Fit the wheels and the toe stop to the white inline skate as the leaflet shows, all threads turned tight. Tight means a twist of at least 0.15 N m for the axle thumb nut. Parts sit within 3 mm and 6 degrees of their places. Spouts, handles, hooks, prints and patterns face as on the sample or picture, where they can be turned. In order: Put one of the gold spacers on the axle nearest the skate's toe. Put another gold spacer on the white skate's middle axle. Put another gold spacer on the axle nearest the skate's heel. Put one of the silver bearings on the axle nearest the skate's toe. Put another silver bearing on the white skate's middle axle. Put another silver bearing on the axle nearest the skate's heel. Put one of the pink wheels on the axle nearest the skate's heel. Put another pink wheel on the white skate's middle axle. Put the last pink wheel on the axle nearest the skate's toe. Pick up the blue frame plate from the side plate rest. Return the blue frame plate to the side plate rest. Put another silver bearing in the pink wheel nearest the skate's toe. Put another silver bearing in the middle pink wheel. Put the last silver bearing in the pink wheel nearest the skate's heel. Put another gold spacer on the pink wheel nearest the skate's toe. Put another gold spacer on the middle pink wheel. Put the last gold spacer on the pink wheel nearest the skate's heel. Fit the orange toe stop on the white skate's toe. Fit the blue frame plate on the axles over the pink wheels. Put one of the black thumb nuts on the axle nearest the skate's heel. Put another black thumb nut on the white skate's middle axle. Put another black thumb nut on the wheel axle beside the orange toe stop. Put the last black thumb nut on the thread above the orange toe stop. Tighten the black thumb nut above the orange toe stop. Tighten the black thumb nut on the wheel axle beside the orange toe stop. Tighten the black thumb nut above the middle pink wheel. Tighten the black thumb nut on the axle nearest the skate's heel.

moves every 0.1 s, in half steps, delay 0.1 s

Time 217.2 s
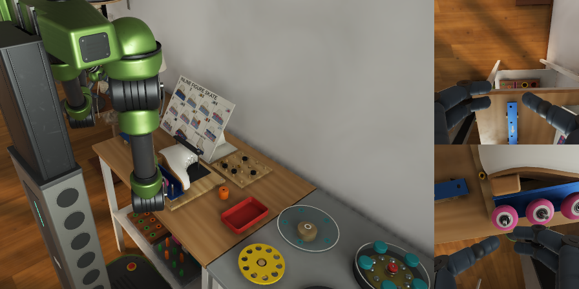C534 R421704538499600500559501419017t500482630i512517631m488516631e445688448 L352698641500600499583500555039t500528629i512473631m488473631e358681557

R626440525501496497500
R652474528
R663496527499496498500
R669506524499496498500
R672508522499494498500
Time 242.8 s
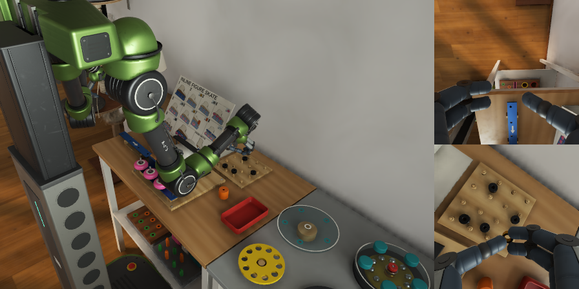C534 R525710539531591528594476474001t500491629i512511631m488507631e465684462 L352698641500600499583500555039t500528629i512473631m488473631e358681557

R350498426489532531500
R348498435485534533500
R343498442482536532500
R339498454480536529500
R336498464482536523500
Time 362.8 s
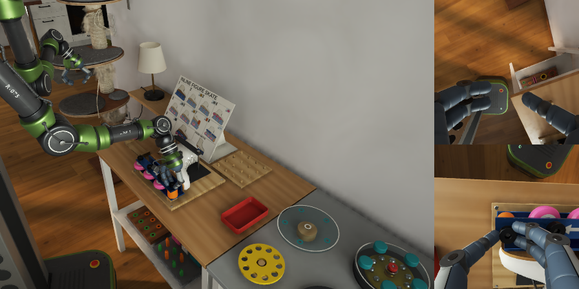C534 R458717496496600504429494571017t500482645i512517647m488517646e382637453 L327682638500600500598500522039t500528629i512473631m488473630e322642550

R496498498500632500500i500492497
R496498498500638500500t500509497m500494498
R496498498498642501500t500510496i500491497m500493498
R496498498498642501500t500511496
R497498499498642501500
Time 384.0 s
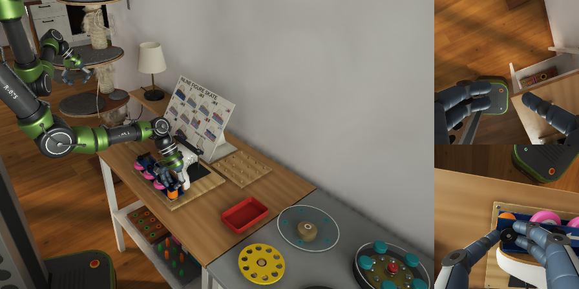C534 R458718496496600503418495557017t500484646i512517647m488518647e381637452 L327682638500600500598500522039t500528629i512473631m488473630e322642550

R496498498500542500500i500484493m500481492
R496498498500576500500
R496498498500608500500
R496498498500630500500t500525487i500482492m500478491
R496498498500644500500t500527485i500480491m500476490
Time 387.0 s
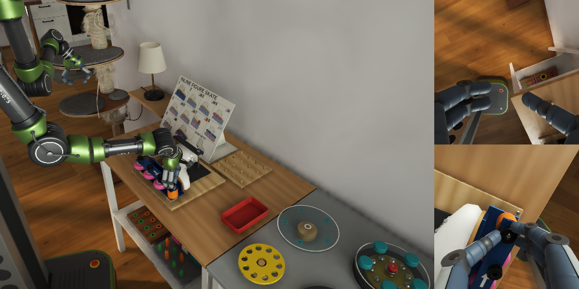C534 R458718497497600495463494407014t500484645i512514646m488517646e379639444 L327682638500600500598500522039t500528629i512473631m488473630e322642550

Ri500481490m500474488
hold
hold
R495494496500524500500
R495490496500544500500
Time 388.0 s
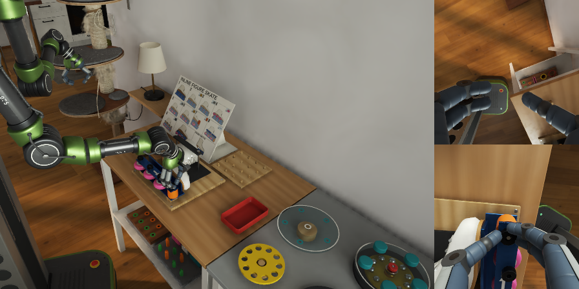C534 R459717496497600496437495422012t500485645i512509643m488518647e376640443 L327681637500600500598500522039t500528629i512473631m488473630e322642550

hold
R491492501t500516493i500494497m500484494
R490488499t500499500i500499500m500499500
R490474499t500499500i500502500m500501500
R491458501503496501500t500498500i500503500m500503500
R490448504506468499500t500498500i500504500m500505500
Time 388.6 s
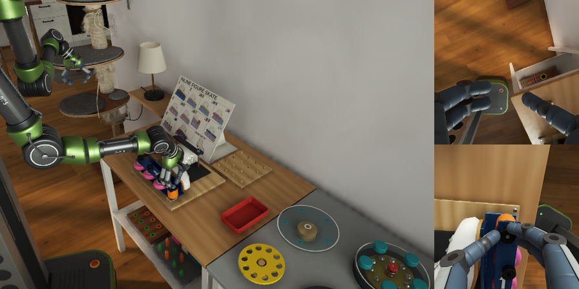C534 R458715496497600496437494423015t500482645i512510644m488519647e375641443 L327681637500600500598500522039t500528629i512473631m488473630e322642550

R492448505510436496500t500496500i500507501m500503500
R492460505510404496500t500496500i500508502
R490476506508386497500i500507502
R491486508506378499500i500505501
R488494510504376500500t500499500i500503501m500500499
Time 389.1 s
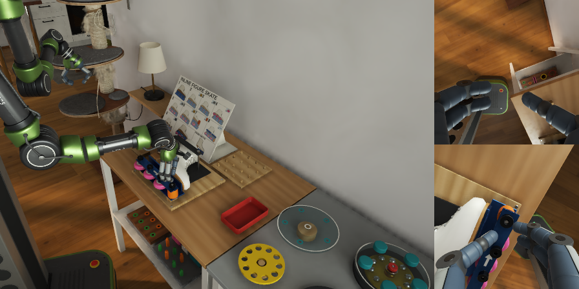C534 R456708497499600499475498403025t500478645i512518645m488522647e376640442 L326682638500600500598500522039t500528629i512473631m488473630e322642550

R488496510504374500500i500502501
R486496511504374500500
R486496511504374495500
R485496510504374491500
R485498510504374483500
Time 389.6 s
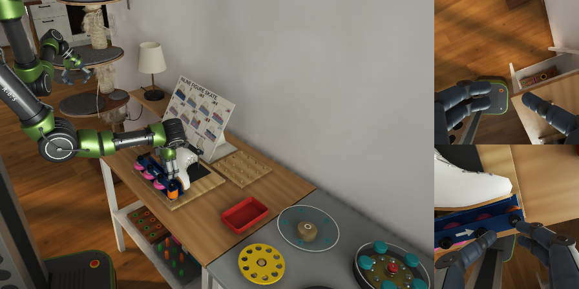C534 R454707500502600501564500424028t500477645i512522647m488522646e389636449 L327682638500600500598500522039t500528629i512473631m488473630e322642550

R484498508502374480500
R482498509500376474500
R482498509499376468500
R482498509494376464500
R481500507490376461500
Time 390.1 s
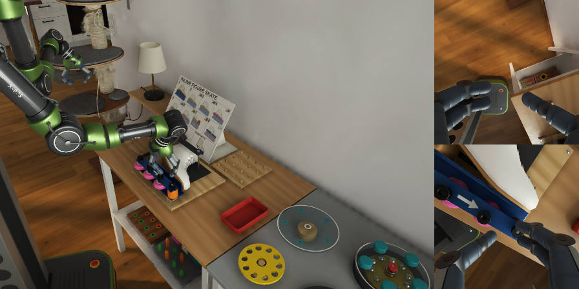C534 R452707502514599507599487491028t500477645i512522647m488522646e388635452 L327682638500600500598500522039t500528629i512473631m488473630e322642550

R484498508484378467500
R484498508481378477500
R488498510478378490500
R488498510475376502500
R489498509471376511500
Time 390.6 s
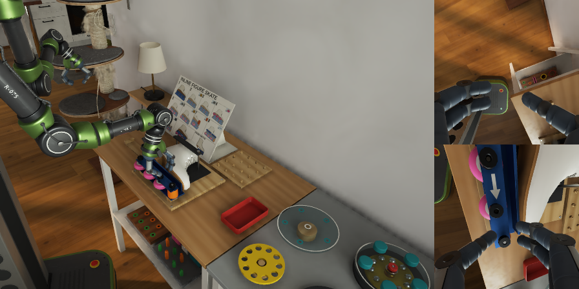C534 R449707504522596516561474574028t500477645i512522647m488522646e382637454 L327682638500600500598500522039t500528629i512473631m488473630e322642550

R488498510468376513500
R488498510470376512500
R486500509476376510500
R486504509483376511500
R487512506489382509500
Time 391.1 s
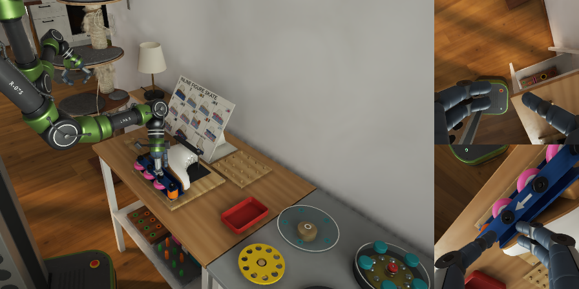C534 R446707507504600508483493598028t500477645i512522647m488522646e381636458 L327682638500600500598500522039t500528629i512473631m488473630e322642550

R490522504494404506500
R492532503498432504500
R496526500498460501500
R497516499
hold
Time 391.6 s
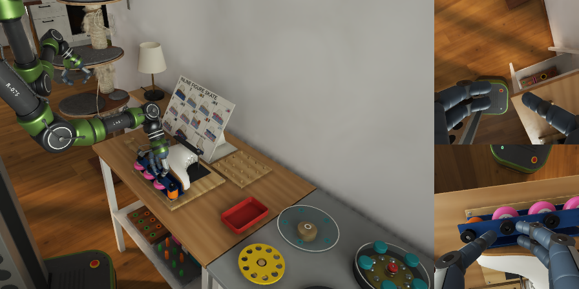C534 R445712508496600504436494576028t500477645i512522647m488522646e378637457 L327682638500600500598500522039t500528629i512473631m488473630e322642550

hold
hold
hold
R498508497
R498518497
R499524498
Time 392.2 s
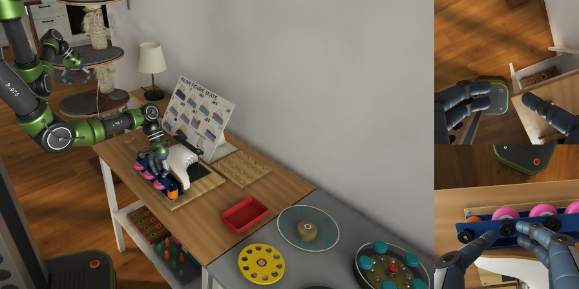C534 R445713508496600504433495574028t500477645i512522647m488522646e378637456 L327682638500600500598500522039t500528629i512473631m488473630e322642550

R501524497
hold
hold
R499502498
hold
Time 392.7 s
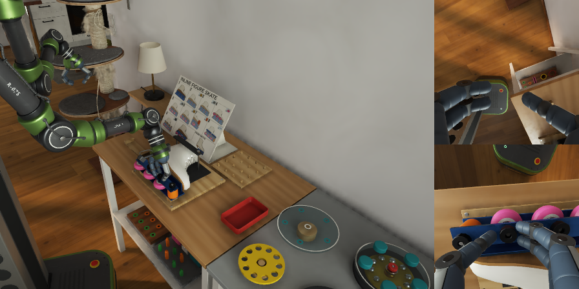C534 R445717508496600504433495574028t500477645i512522647m488522646e379637457 L327682638500600500598500522039t500528629i512473631m488473630e322642550

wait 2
Rt500504500i500495500m500496500
hold
Rt500504500i500495500m500496500
Rt500504500i500495500m500496500
Rt500504500i500500499m500496500
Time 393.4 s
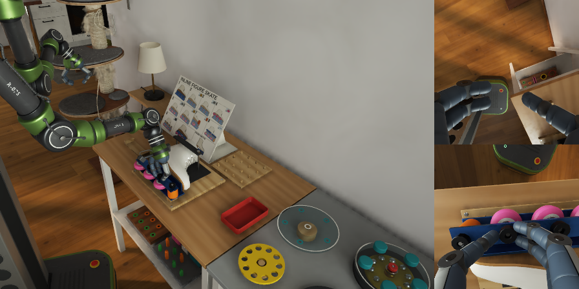C534 R445717508496600504433495574020t500481645i512518647m488519646e379637457 L327682638500600500598500522039t500528629i512473631m488473630e322642550

Rt500499500i500499499m500501500
Rt500503498i500495498m500498499
Rt500507497i500492498m500494498
Rm500494498
hold
R498498497502514499500
R498498497502540499500t500507498
R498498497500572500500
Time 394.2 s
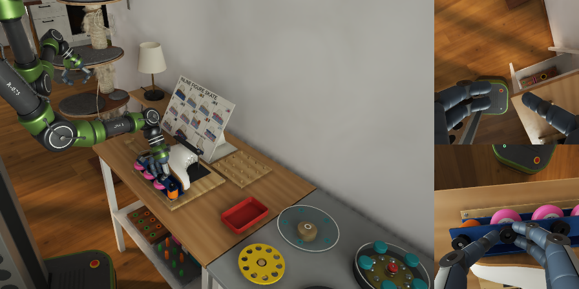C534 R445717508497600504436495577017t500482645i512516647m488517646e379637457 L327682638500600500598500522039t500528629i512473631m488473630e322642550

R498498497500604500500
R496498498500626500500
R496498498500638500500i500493498m500494498
R496498498498642501500t500508497i500492498m500493498
R496498498499642503500t500509497
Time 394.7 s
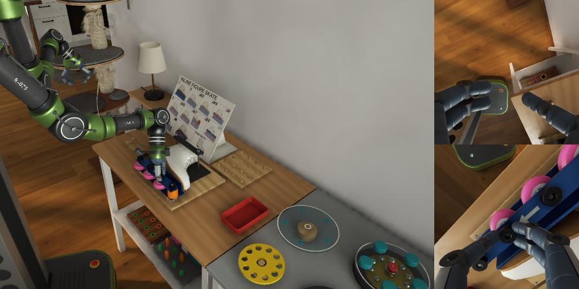C534 R444717508501600506506494600017t500482645i512516646m488517646e386632463 L327682638500600500598500522039t500528629i512473631m488473630e322642550

R496498498499642503500
R499498498501644502500i500492497
R497498499501644502500
R499498498501644502500
R499498498501644502500
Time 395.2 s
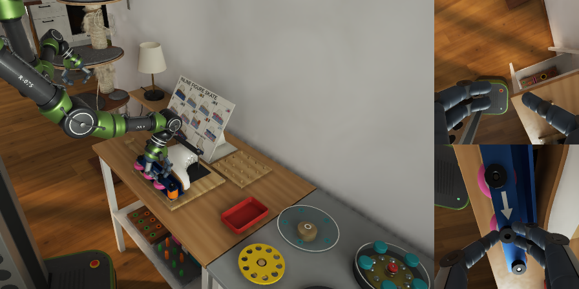C534 R444717508506600503586494550017t500482645i512516647m488517646e394629464 L327682638500600500598500522039t500528629i512473631m488473630e322642550

R499498498501644502500
R499498498501646502500
R500498500501646502500
R500498500503646501500
R499498498502646499500
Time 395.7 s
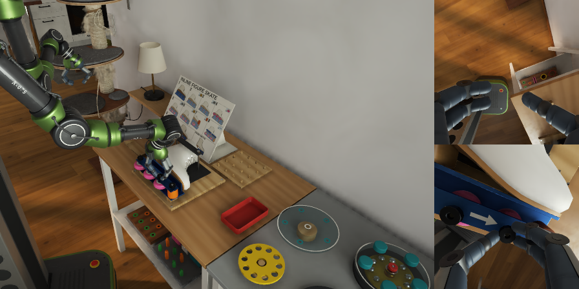C534 R444717509505600496589494456017t500482645i512516646m488516646e390633457 L327682638500600500598500522039t500528629i512473631m488473630e322642550

R501498497502646499500
R501498497502644499500
R501498497503644498500
R501498497503644498500
R501498497502642496500
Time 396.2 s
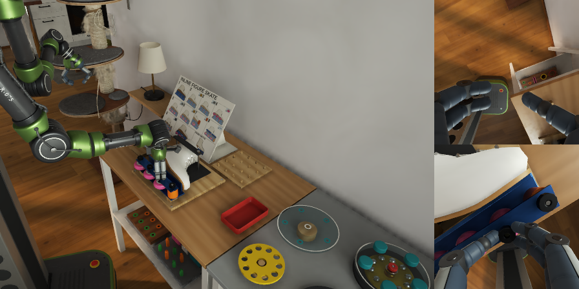C534 R444717509499600493502493400017t500482645i512515646m488516646e377640447 L327682638500600500598500522039t500528629i512473631m488473630e322642550

R501498497502636496500
R501498497502620496500
R501498497502582496500t500511496i500494498m500495498
hold
hold
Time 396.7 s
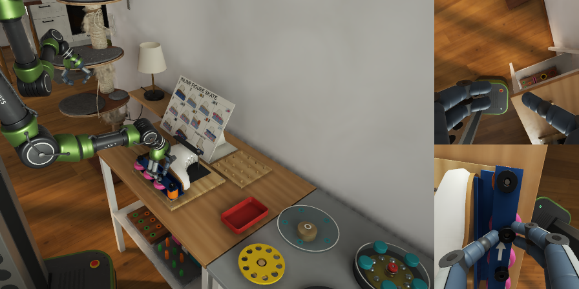C534 R445717509495600496437494423017t500482645i512515646m488516646e371641444 L327682638500600500598500522039t500528629i512473631m488473630e322642550

hold
hold
R499498498502496499500t500509497i500494498m500495498
R498498497500484500500t500504499i500497499m500498499
R496498498500452500500t500499500i500501500m500501500
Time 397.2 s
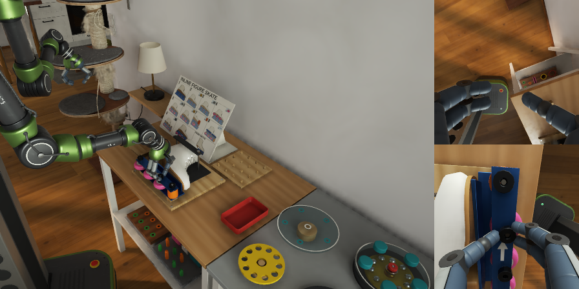C534 R445717509496600496435494424017t500482645i512516647m488516646e370641444 L327682638500600500598500522039t500528629i512473631m488473630e322642550

R496498498500416500500t500498500i500501500m500502500
R497498499500384500500t500497500i500503500m500503500
R496498500502366499500i500503500m500503500
R496498500503356501500
R498496501503350501500
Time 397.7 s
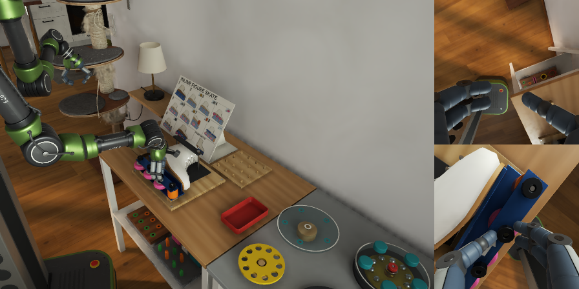C534 R444717508500600493503493400025t500478645i512519647m488520646e376640446 L327682638500600500598500522039t500528629i512473631m488473630e322642550

R497496499503350501500m500501500
R497496499503350501500i500502500m500501500
R496498498501350502500m500502500
R496498498501350502500t500499500i500502500
R497496495499350503500
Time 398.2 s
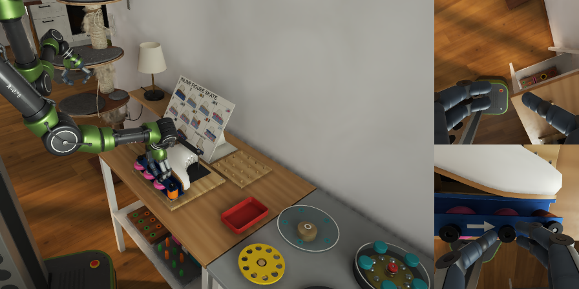C534 R444717508506600496582493443026t500478645i512521647m488521646e386636453 L327682638500600500598500522039t500528629i512473631m488473630e322642550

R497496495499350503500
R497496495499350503500
R497498495499350503500
R499498494499350503500
R499498494498350501500
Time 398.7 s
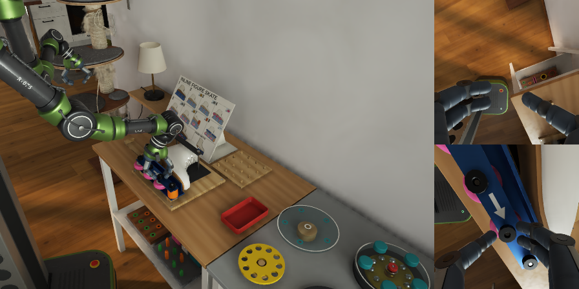C534 R444717508506600503591493542028t500477645i512522647m488522646e394630462 L327682638500600500598500522039t500528629i512473631m488473630e322642550

R500498496498350501500
R500496496498350501500
R500498496497350499500
R500498496497350499500
R501498497499350498500
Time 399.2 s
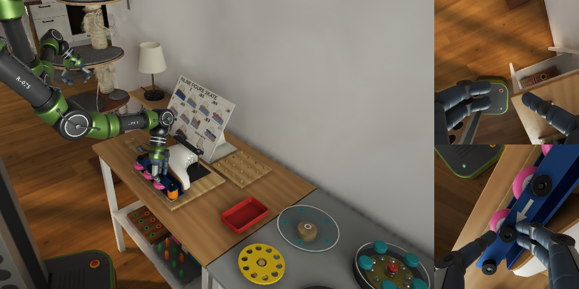C534 R444717508501600507511493599028t500477645i512522647m488522646e389631465 L327682638500600500598500522039t500528629i512473631m488473630e322642550

R501498497499352498500
R500498496497382499500
hold
R499498498499468498500
R499500498
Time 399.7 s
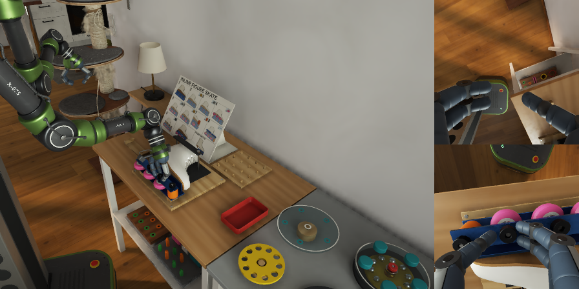C534 R445717508496600504436494576028t500477645i512522647m488522646e379636458 L327682638500600500598500522039t500528629i512473631m488473630e322642550

hold
hold
Rt500504501i500494500m500496501
hold
R498498497500500500500t500505500i500494500m500496500
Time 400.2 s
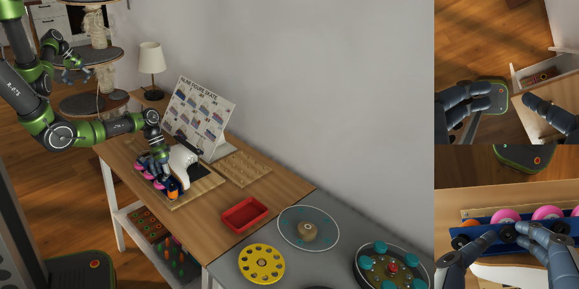C534 R445717508497600504434495575024t500479646i512519647m488521647e379637457 L327682638500600500598500522039t500528629i512473631m488473630e322642550

Rt500506500i500494500m500494500
Rt500504500i500499500m500499500
Rt500504498i500496498m500496498
Rt500508496i500493497m500493497
Rt500511495i500490496m500490496
R499498498500508500500m500491497
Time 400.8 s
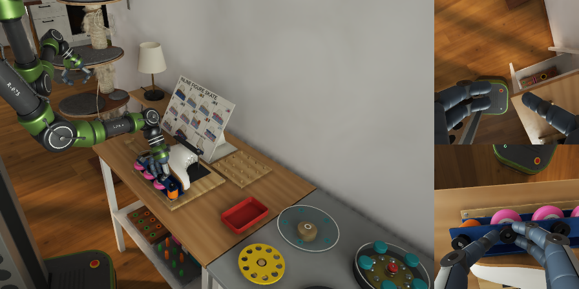C534 R445717508496600504434495575018t500482645i512516647m488518647e379637457 L327682638500600500598500522039t500528629i512473631m488473630e322642550

R499498498500532500500
R498498497500562500500
R496498498502596499500
R496498498500620500500
R496498498500634500500
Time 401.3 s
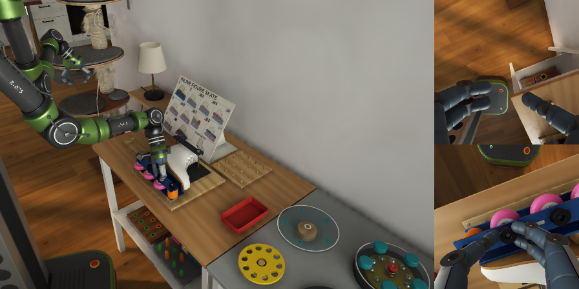C534 R444717508498600506464494593017t500483645i512515646m488518646e382635460 L327682638500600500598500522039t500528629i512473631m488473630e322642550

R496498498498640501500
R496498498498642501500
R497498499498644501500
R499498498501644502500
R499498498501644502500
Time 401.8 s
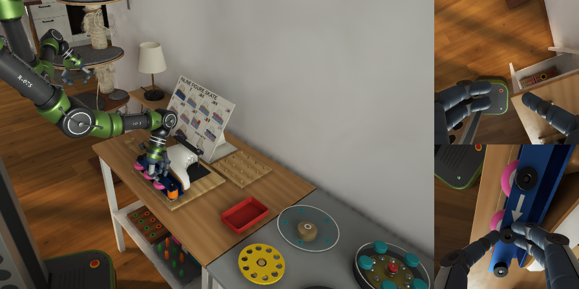C534 R444717508504600504556494583017t500482645i512515646m488517646e391629466 L327682638500600500598500522039t500528629i512473631m488473630e322642550

R499498498501644502500
R499498498501644502500
R499498498501644502500
R499498498501646502500
R499498498501646502500
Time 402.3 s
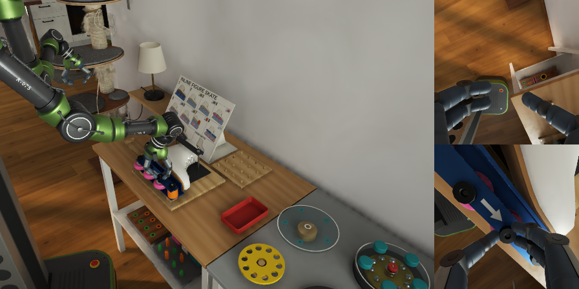C534 R444717509506600498599494490017t500482645i512515646m488517646e392631459 L327682638500600500598500522039t500528629i512473631m488473630e322642550

R499498498503646501500
R501498497502646499500
R501498497502646499500
R501498497502644499500
R501498497502644499500
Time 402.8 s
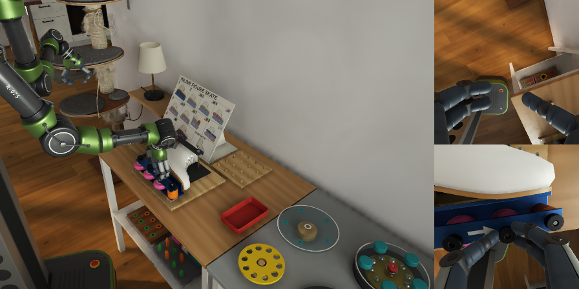C534 R444717509502600493545493411017t500482645i512515646m488517646e382638450 L327682638500600500598500522039t500528629i512473631m488473630e322642550

R500498496503644498500
R500498496503644498500
R500498496502638496500i500493498
R500498496502628496500
R499498498502592496500
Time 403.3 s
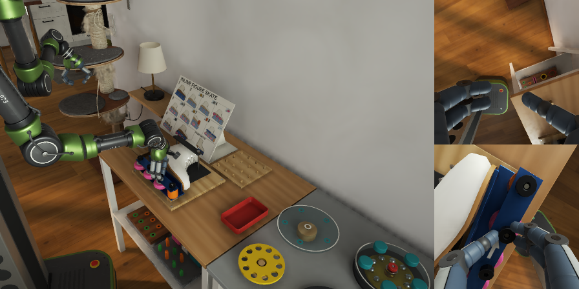C534 R445717509496600494453493412017t500481645i512514646m488516646e372641445 L327682638500600500598500522039t500528629i512473631m488473630e322642550

R499498498502554496500
hold
hold
hold
hold
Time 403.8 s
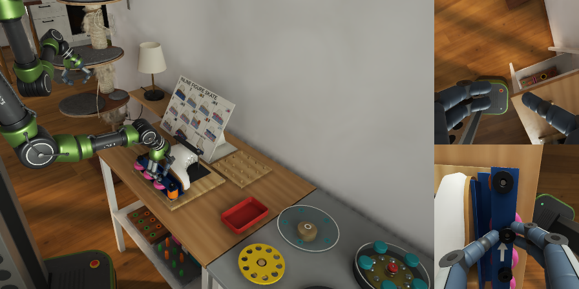C534 R445717509496600496434494425017t500481645i512514647m488516646e370641444 L327682638500600500598500522039t500528629i512473631m488473630e322642550

hold
R499498498500496500500t500507498i500496499m500496499
R498498497500486500500t500501500i500499500m500499500
R496496498500452500500t500498500i500501500m500501500
R496496498500416500500t500497500i500502500m500502500
R497498499500384500500t500497500i500504500m500504500
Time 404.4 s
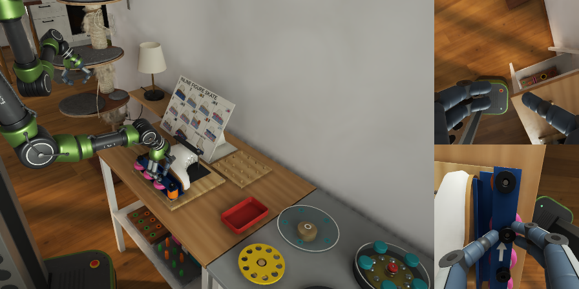C534 R445717509496600495440494420019t500480646i512515647m488517647e370641444 L327682638500600500598500522039t500528629i512473631m488473630e322642550

R498498501503366501500
R498498501503356501500t500498500
R498496501503350501500
R497496499503348501500t500501500i500503500
R496498498503348501500t500501500m500501500
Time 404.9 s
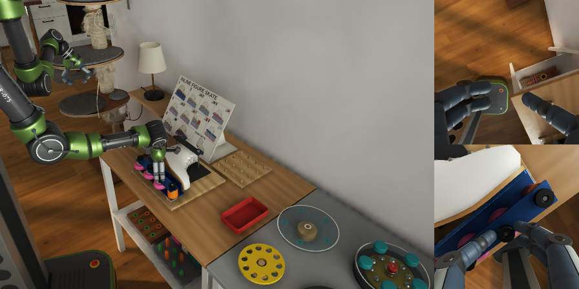C534 R444717509501600493523493403027t500476646i512519647m488521647e378639448 L327682638500600500598500522039t500528629i512473631m488473630e322642550

R496498498501350502500
R495498496501350502500
R495496496499350503500
R495496496499350503500
R497496495499350503500
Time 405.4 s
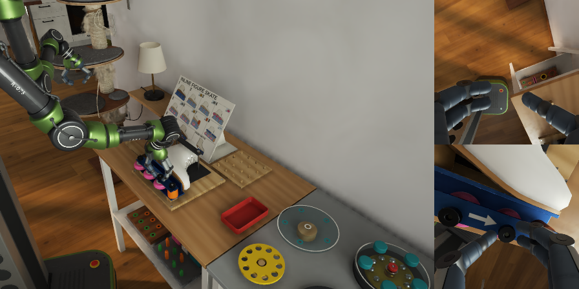C534 R444717508507600498596493471028t500477646i512522647m488522647e390633457 L327682638500600500598500522039t500528629i512473631m488473630e322642550

R497498495499350503500
R499498494499352503500
R499498494498352501500
R500498496498350501500
R500498496498350501500
